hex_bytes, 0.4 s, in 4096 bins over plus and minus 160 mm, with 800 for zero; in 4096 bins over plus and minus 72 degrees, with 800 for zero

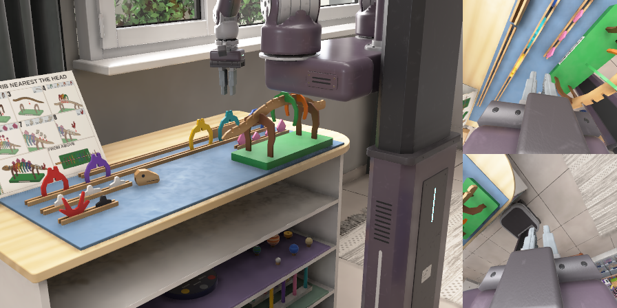R 496 272 1726, 0 100 0, 95 0 31, 16. L -15 355 1682, 1 100 -1, 94 -1 -33, 16. Base. Camera 1280, -1 31 95, 100 2 0

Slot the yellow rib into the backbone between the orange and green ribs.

8037FE800800800800D316D8537A238077FEA51D3D800800800
